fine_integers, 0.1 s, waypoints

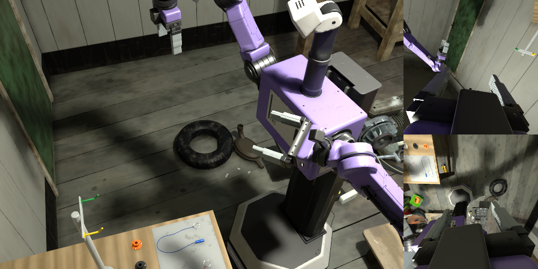R 406 -276 546, 0 0 -100, 0 -100 0, 94. L 357 184 556, 50 -85 -15, 82 52 -23, 94. Base. Camera 779 677 1291, -29 -58 -76, -89 46 -1
40640,-27613,54584,-31409,5,34,9400,35692,18366,55622,7084,16703,-9286,9400,0,0,0

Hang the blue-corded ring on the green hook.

40435,-27510,54705,-31417,4,-3,9400,35527,18506,55674,7081,16683,-9283,9400,-4,0,-12
